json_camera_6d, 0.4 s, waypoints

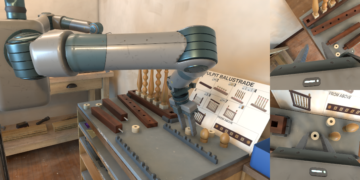R 250 184 967, 30 84 46, 50 27 -82, 54. L -176 -133 1338, 23 92 31, 8 30 -95, 60. Base. Camera 497, 3 -95 -30
{"right": {"position": [0.250, 0.184, 0.967], "rotation": [0.811, -0.476, 0.339, 0.501, 0.269, -0.823], "gripper": 0.054}, "left": {"position": [-0.176, -0.133, 1.338], "rotation": [0.969, -0.248, 0.009, 0.084, 0.296, -0.951], "gripper": 0.060}, "base": [0.000, 0.000, 0.000]}

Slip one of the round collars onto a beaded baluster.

{"right": {"position": [0.250, 0.185, 0.966], "rotation": [0.811, -0.476, 0.339, 0.501, 0.268, -0.823], "gripper": 0.022}, "left": {"position": [-0.176, -0.133, 1.338], "rotation": [0.968, -0.252, 0.007, 0.085, 0.301, -0.950], "gripper": 0.060}, "base": [0.000, 0.000, 0.000]}
